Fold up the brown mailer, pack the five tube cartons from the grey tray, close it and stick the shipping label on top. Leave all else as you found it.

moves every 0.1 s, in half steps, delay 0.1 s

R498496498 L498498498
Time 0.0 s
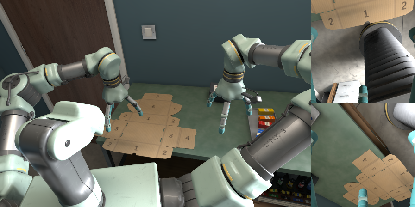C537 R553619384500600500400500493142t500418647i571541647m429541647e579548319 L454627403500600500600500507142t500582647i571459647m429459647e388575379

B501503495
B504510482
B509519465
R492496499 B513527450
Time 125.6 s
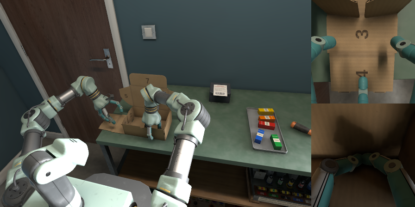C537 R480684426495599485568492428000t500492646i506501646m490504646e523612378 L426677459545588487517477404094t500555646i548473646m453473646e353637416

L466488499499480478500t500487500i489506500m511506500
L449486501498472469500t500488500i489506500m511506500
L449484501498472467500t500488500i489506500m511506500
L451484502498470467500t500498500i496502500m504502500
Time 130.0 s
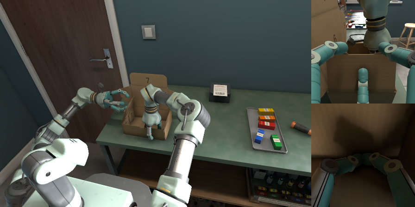C537 R480684426495599485568493428000t500492646i506501646m490504646e523612377 L448649452596503471476450417052t500536647i531482647m473484645e354667413

L488538502m496497501
L494526499502500512500m495497502
L502514498508500527500m494497502
L509504495511500536500m493496502
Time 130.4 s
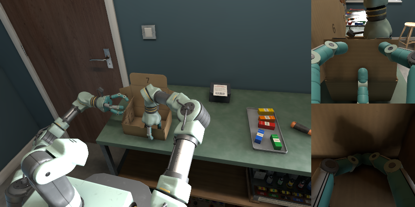C537 R480684426495599485568492427000t500492646i506501646m490504646e523612377 L446655453595509471479450416053t500536647i531482647m473484645e353667413

L509504495511500538500m492496502e502436516
L509504495511500540500
L511504495513500540500t500501500i501500500m490495503
L513506496513500540500m491495502
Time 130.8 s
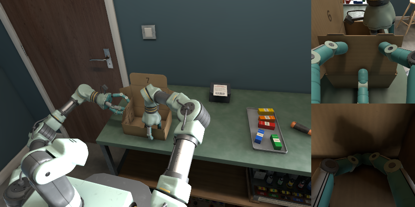C537 R480684426495599485568492427000t500492646i506501646m490504646e523612377 L447656452591531472490452413055t500536647i531482647m470482646e352658414

L513510496511500540500
L515518494511500540500i500499500m497498501
L515524494511500538500t500499499i499499500m502501500
L513536494508500529500t500498499i498500500m502501499
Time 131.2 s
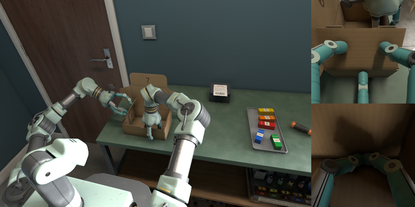C537 R480684426495599485568493427000t500492646i506501646m490504646e523612377 L449660452579557476502459409061t500536647i533483646m464479648e356646417

L506546497506500519500t500495499i493502499m507504498
L502538498t500494499i491504498m508505497
Lt500502500i499498500m502501499
Lt500504501m500500501
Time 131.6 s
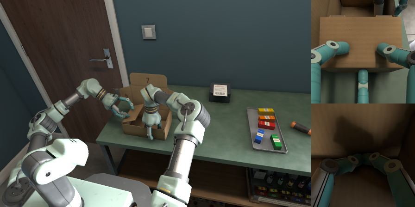C537 R480684426495599485568493427000t500492646i506501646m490504646e523612378 L449666452574564478505462408050t500532646i529485646m470483645e357646417

Li503495501m498499501
hold
Rt500512493i482492488m518491489 L504502499500500502500i502494501
Rt500519488i474487480m527486481 L508504497504500515500i501495501
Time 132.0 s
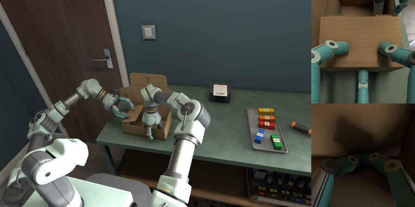C537 R480684426495599485568493427000t500492646i506501646m490504646e523612378 L449666452574564478505462408056t500537647i531484646m469482646e357646417

Rt500522485i471485475m530484476 L513506496508500527500t500502499i503493501m498499500
L517506496511500538500t500502499
L517508496511500540500t500501500i503494501
L517512496511500542500
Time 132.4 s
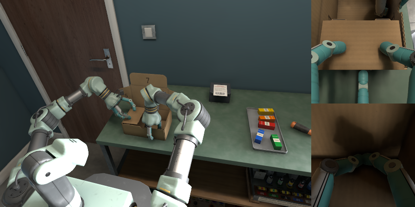C537 R481684426495599485568492428000t500493645i506501646m491503646e523612378 L451668451559578482512469406061t500538646i534480646m467481646e363638419

L515514494513500542500i501497501
L515516494513500542500
L515516494513500540500t500498500i497501500m501501500
L513522494511500540500t500497499i496504499m504502499
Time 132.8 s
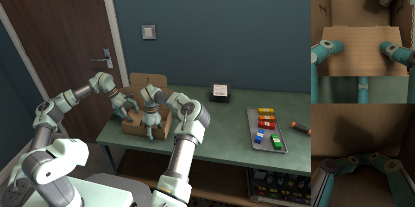C537 R481684426495599485568492428000t500493645i506501646m491503646e523612378 L453671451537592489519481404063t500538647i536478647m467481646e373629420

L511530493511500540500t500493498i490507497m509505498
L509534495511500542500t500490497i486509496m513507496
L507536495513500540500t500489498i485508496m515508496
L504534497510502534500t500485495i479511492m522513491
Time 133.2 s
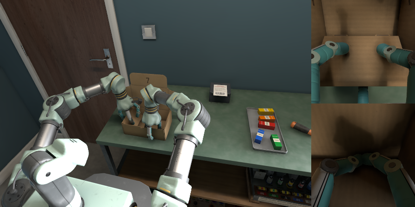C537 R481684426495599485568492428000t500493645i506501646m491503646e523612378 L453677451512599496522494403044t500529644i526486644m472484644e384623419

L500534498507502525500t500484494i478511490m526515489
L498524498504502515500m524514489
L499514496t500487496i484507493m527515489
L496512497t500488496
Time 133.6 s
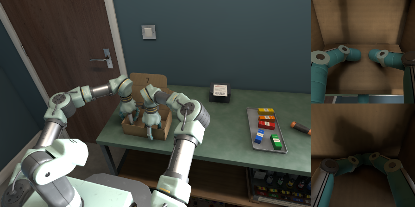C537 R481684426495599485568492428000t500493645i506501646m491503646e523612378 L452679451500600501522501403022t500517641i512497638m477487642e389621418

L494512499498500500500i488503495
L494512501
L494512501m525515487
L492510501
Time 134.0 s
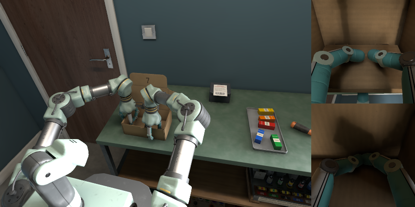C537 R481684426495599485568493427000t500493645i506501646m491503646e523612378 L451679451500600501523501403017t500517642i510500638m480488643e389621418

L492508501
L492508503
L492506503
Lt500486494i487502494m524514487
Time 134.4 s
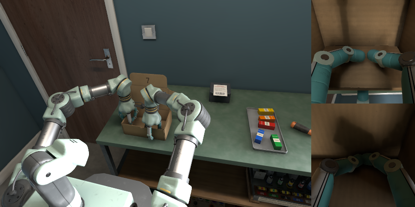C537 R481684426495599485568493428000t500493645i506501646m491503646e523612378 L450679452500600500523500403014t500516641i510500638m484490642e388621418

hold
hold
Lt500488495i489502495m521512488
Li488502495
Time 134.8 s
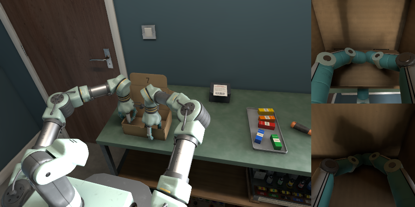C537 R481684426495599485568492428000t500493645i506501646m491503646e523612378 L449679452500600500523501403005t500511641i506501637m488493641e387621418

hold
Li488503493m521512486
L500506498
L500510498
L500512498t500491495i491502495m517509491
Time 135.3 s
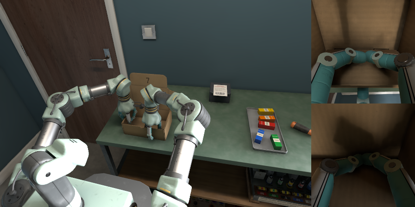C537 R481684426495599485568492428000t500493645i506501646m491503646e523612378 L449679452500600501523501403005t500511642i506501638m488493642e387620418

Lt500497498i497501498m506503497
L502512498t500501500i501500500m499500500
Lt500502500i501499500m499499500
hold
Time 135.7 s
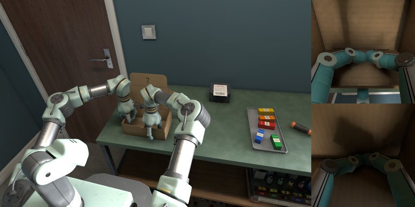C537 R481684426495599485568493428000t500493645i506501646m491503646e523612378 L449680452500600501523501403008t500512642i507501638m486492643e387621419

hold
Lm501501500
hold
hold
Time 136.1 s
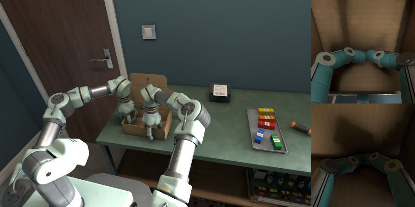C537 R481684426495599485569492428000t500493645i506501646m491503646e523612378 L449681452500600500522500403009t500513642i508500638m485491643e387622419

hold
L498500498m502501499
Li501500500
Lm502502499
L500500500m502502499
Lt500499500
hold
L500500498i499500500
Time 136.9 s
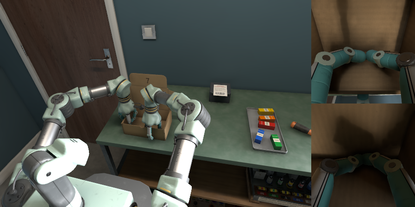C537 R481684426495599485569492428000t500493645i506501646m491503646e523612378 L449681452500600500522500403009t500513642i508501638m486492643e387622419

L500482498t500499500
L500452498m502501499
L500422498
L500408498m503502499
L498416498t500499504i503493508m494497504
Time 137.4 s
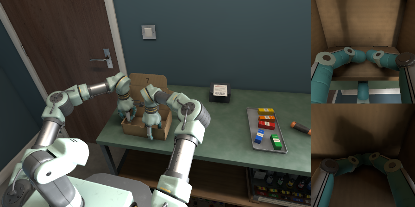C537 R481684426495599485569492428000t500493645i506501646m491503646e523612378 L449672452500600500522500403009t500513643i508501638m486492643e388615417

L494434501t500504503i506491507m499499502
L492458501t500494497i493500499m511507495
Lt500482489i478511485m526515484
Lt500500502i502499503m498499503
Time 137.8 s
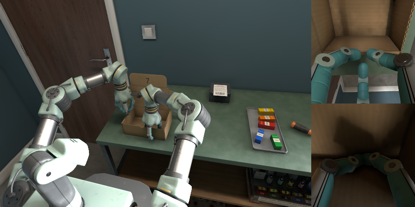C537 R481684426495599485569492428000t500493645i506501646m491503646e523612378 L448661453500600500522500403005t500511643i508496642m490494642e389609415

Lt500504505i505497506m495496506
Lt500503504i503498505m496497505
Lt500499502m501500502
Lt500499500i499500500m502501500
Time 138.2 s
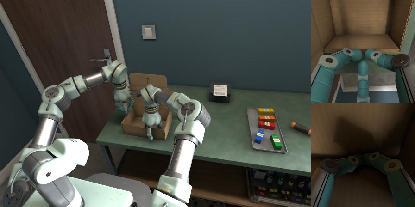C537 R481684426495599485569492428000t500493645i506501646m491503646e523612378 L448661453500600500522500403008t500512647i509495647m488493646e389609415

L501504496t500491496i488507493m511507494
L499512496500498500500t500499500i500500499m502501500
L499520496i502499501m500500501
L499524496
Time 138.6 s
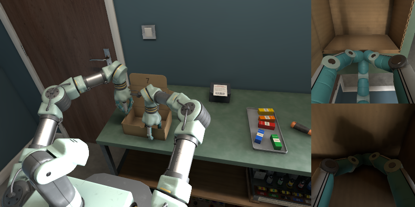C537 R481684426495599485569492428000t500493645i506501646m491503646e523612378 L448663452500600500523500403001t500509646i507496645m492496646e388611415

L500524498
L500526498
L500536500
L498542500t500502501
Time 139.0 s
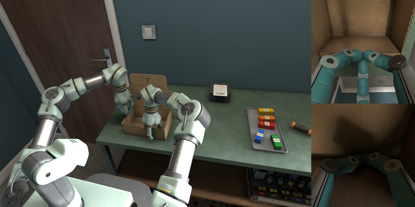C537 R481684426495599485569493428000t500493645i506501646m491503646e523612378 L448665452501600501523500403003t500508646i508494646m491495646e387612416

L498544502
Lt500504502
Lt500505503i502502502
hold
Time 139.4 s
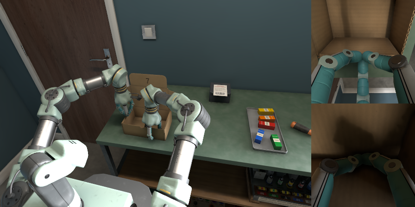C537 R481684426495599485568493427000t500493645i506501646m491503646e523613378 L448665451501600501523501403002t500507644i507494645m491495646e387612416

Lt500506504i503502503
Lt500507504
R499510496t500516489i476489481m524489482 L496518503t500507505i504502504
R501502496t500500497i495500494m507498494 L496488503t500511505i507500504m498499500
R501500496496498499500t500485500i513510500m490508500 L482470500496494497500t500517504i513496504m493496500
Rt500481502i518513501m485511501 L465462491497484490500t500517502i514494502
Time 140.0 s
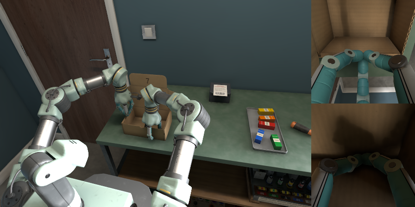C537 R481684426495599484569492428001t500491644i506501644m490504645e523613378 L448664453500600500523500403007t500513648i510496648m491494646e387611415

R499496494t500481503m484512502 L450460485496476483500t500505499i505496499
Rt500484504i515509503m490506502 L444466484496472483500t500496498i499498498
Rt500487502i511507502m497502500 L443472488494472483500e424516498
Rt500490502i509505502 L445474491496474483500t500496499i498500499
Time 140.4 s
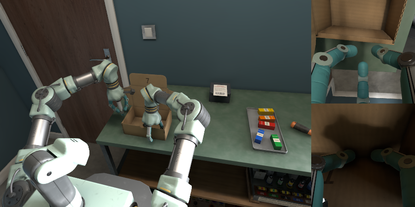C537 R480684425495599484569492428037t500475646i522513646m475514647e523612378 L439658451510599498537495407023t500521648i517491647m485491647e372610414

Rt500492502 L459480492496480487500t500498499
Rt500498501i501501501m502499500
Rt500505499i493495498m508495497
Rt500511496i486491494m514492494 L502498498500500500500
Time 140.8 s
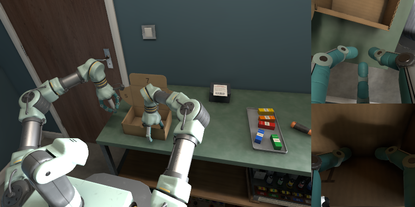C537 R480684425495599484569492428042t500470646i526515646m477514646e523612378 L433655450517598498547490412021t500518646i516491647m484491647e365612414

Rt500513495i484490493m515492493
Rt500498502i504502502m494504503 Lt500502500i501499500m498499500
R501472496 L496496497500490500500t500503500i502498500
R501438496t500491504 L490492501498474502500m498499500
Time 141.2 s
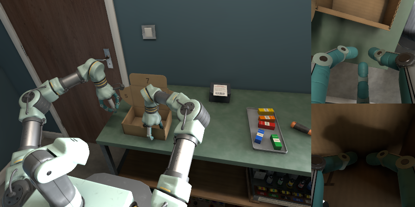C537 R481684425495598483569491428022t500479644i516509643m485509643e523612378 L433655450517598498547490412022t500519646i516491647m484490647e364612414

R500410498i505503502 L485490504498462502500
R498400498t500499500 L483488504498458502500
R500400498m499500500 L483488504498456502500
R501402496 L483488506498456502500
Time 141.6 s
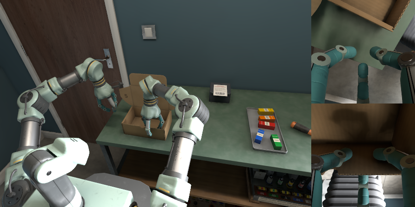C537 R481671425495598483569491428039t500472647i524513647m477514647e521605375 L431654451517599500563489423026t500521646i518489647m482490647e363611413

R501426496 L483488506498458502500
R501460496 L483490504498458502500
L483488504498458502500
R502498498 L483490504498458502500
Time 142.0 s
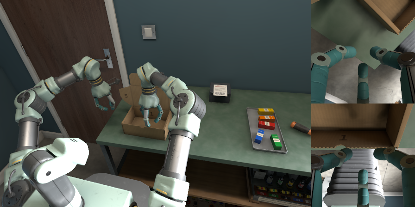C537 R480657425495598483569491428039t500472647i524514647m476514647e517598373 L427652452515599503584489447026t500521646i518489647m482490647e361611412

L483488506496458501500
L483488504496458501500
L483488504498456502500
L483488504498456502500
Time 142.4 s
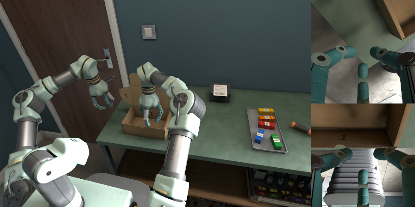C537 R480657425495598483569491428039t500472647i524514647m476514647e517598373 L423650454514599504595488471026t500521646i518489647m482490647e360610411

L485488504498458502500
L485488506498458502500
L483490506498458502500
L483490504498458502500
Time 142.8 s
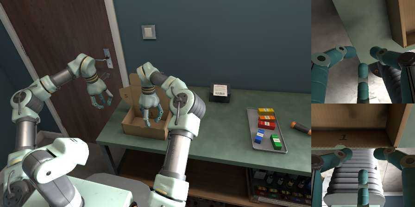C537 R480657425495598483569491428039t500472647i524514647m476514647e517598373 L420649455511599506599489499026t500521646i518489647m482490647e359609411

L483488504498458502500
L485488504498458502500
L485488504496456501500
L485488504496458501500
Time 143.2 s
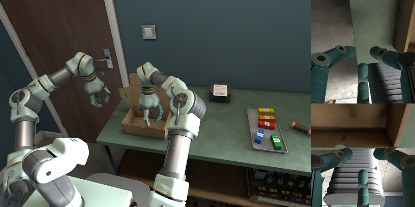C537 R480657425495598483569491428039t500472647i524514647m476514647e517598373 L417647457508599507596490526026t500521646i518489647m482490647e359608410

L483488504498458502500
L483488506498458502500
L488490502498468502500
hold
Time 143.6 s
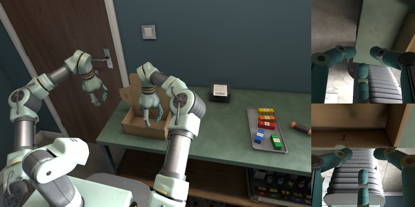C537 R480657425495598483569491428039t500472647i524514647m476514647e517598373 L414645458506600507586491551026t500521646i518489647m482490647e359607410

L500496498
hold
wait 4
L503496496
hold
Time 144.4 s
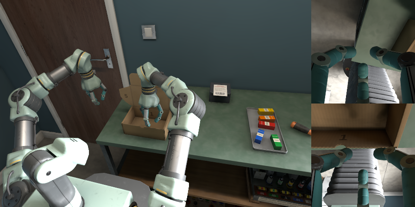C537 R480657425495598483569491428039t500472647i524514647m476514647e517598373 L413645458505600507584492554026t500521646i518489647m482490647e359606410

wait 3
R501498496 L501498496
R499498494 L499498496 B501499501
R497498494 L497498494 B502497501
R495498491500502500500 L497496494 B503496502
R495498491 L497496492 B504496502
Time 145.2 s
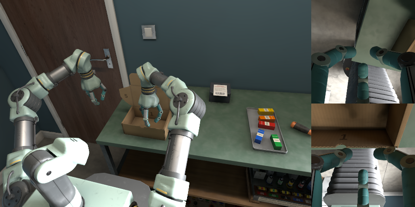C537 R480657425495598483569491428039t500472647i524514647m476514647e518598373 L413645458505600507583492554026t500521646i518489647m482490647e359606410

R493498489 L495496491 B504495502
R489498488 L491498491 B505494502
R490498487500502500500 L491498491500502500500 B506493503
R490496485 L491496489 B506493504
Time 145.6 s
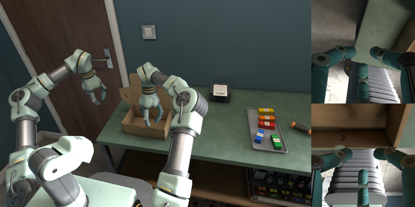C537 R481657425495598483569491428039t500472647i524514647m476514647e521597375 L413645458505600507583492555026t500521646i518489647m482490647e360606410

R488498484 L489498490500502500500 B507492504
R484498482500502500500 L488496486 B508491504
R484498482 L486496486500502500500 B508490504
R484500482 L488498486 B508490505
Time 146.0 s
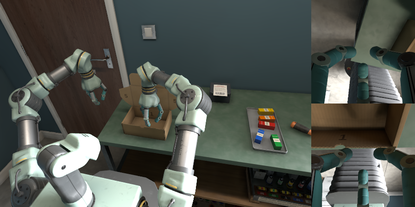C537 R481657425496598483569491428039t500472647i524514647m476514647e524597377 L414645458505600507583492555026t500521646i518489647m482490647e360607410

R483498479500502502500 L484496486500504500500 B509489505
R481496479 L484496486 B510489506
R481498479500504500500 L484498486 B510488506
R481498479 L484498484500502500500 B510488506
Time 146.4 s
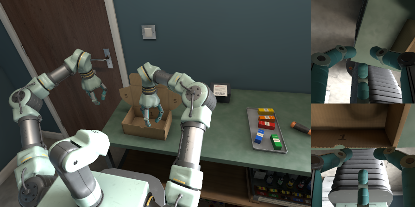C537 R481657425495598483569491428039t500472647i524514647m476514647e528596380 L414645458505600507583492555026t500521646i518489647m482490647e360607410

R479498477502504500500 L482498483 B510488505
R479496475 L482496481500504500500 B511487506
R477498477 L480496483 B511487506
R479498477500502500500 L482496483500504500500 B511487506
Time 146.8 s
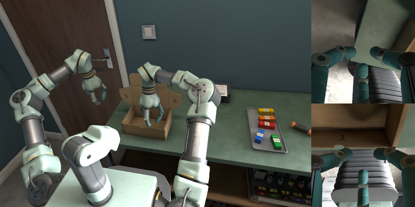C537 R481657425495599484569491428039t500472647i524514647m476514647e533595384 L414645458506600507583492555026t500521646i518489647m482490647e360607409

R477498477500504500500 L482498483 B511487506
R477496475500504500500 L480498483500504500500 B512486507
R477498477 L482496483 B512486507
R479498477500502502500 L482496483 B511487506
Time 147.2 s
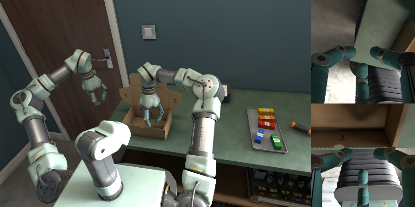C537 R481657425495599484569491428039t500472647i524514647m476514647e538594390 L414645458506600507583492555026t500521646i518489647m482490647e362608408

R479498477500504502500 L482498483500502500500 B511487506
R477498475500504500500 L480498483502504500500 B511487506
R479498477 L480496483 B511487506
R481498477500502500500 L484496484500504502500 B510488506
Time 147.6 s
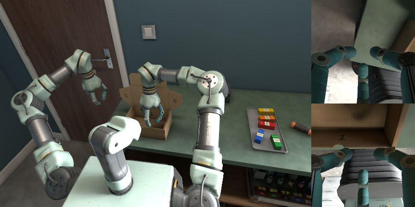C537 R481657425495599484569491428039t500472647i524514647m476514647e542594395 L414645458506600507583491555026t500521646i518489647m482490647e363608407

R481496479 L482496483 B510488506
R481498479500504500500 L484498484 B510488506
R481498479 L484498486500502500500 B510488505
R483498479 L485498488 B509489505
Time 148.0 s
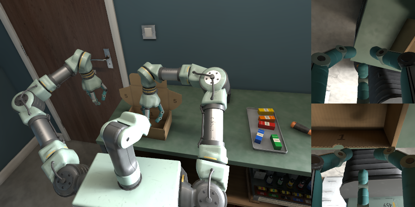C537 R482657425495599484569491428039t500472647i524514647m476514647e545594399 L414645458505600507583492555026t500521646i518489647m482490647e364609407

R482498481500502502500 L485496488500502500500 B508490505
R484498482 L488496486500502500500 B508491504
R486498482500502500500 L488496486 B508491504
R488498484500502500500 L489498488500502500500 B507492504
